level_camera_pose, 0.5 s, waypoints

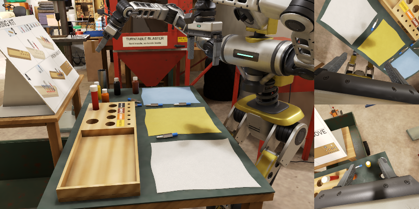R -265 193 1195, -60 80 6, 2 -7 100, 67. L 151 178 851, 0 100 0, -55 0 83, 110. Base. Camera 453, 0 37 93, 100 1 0
R434548549440580506502493600067 L538545463500600500445500583110 B500500500

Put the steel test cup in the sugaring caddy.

R440557570443581509510496599067 L538544463500600500445500583110
